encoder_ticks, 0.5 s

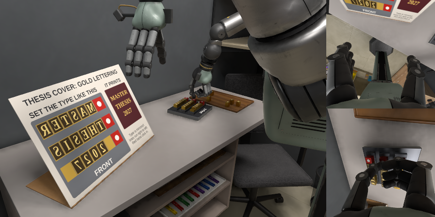R joints -3 113 -19 125 -47 -6 -46, 427 -479 917, 30 -6 -95, -94 17 -31, 0, tips 0 0 145, 23 11 109, 0 11 108, -23 11 108. L joints 145 20 -108 113 -71 48 -87, 409 51 1179, 0 0 -100, 0 -100 0, 126, tips 0 76 145, 23 -74 147, 0 -74 147, -23 -74 147. Torso joints 718. Base. Camera 147 613 1316, 35 -85 -39, -92 -38 1
2008,3328,1837,3470,1517,1975,1525,0,0,0,145,23,11,109,0,11,108,-23,11,108,3700,2272,817,3332,1245,2596,1058,126,0,76,145,23,-74,147,0,-74,147,-23,-74,147,718,0,0,2048

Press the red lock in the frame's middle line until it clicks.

1975,3302,1849,3456,1524,1949,1510,0,0,0,145,23,11,109,0,11,108,-23,11,108,3699,2268,815,3327,1245,2596,1056,126,0,76,145,23,-74,147,0,-74,147,-23,-74,147,717,0,0,2048
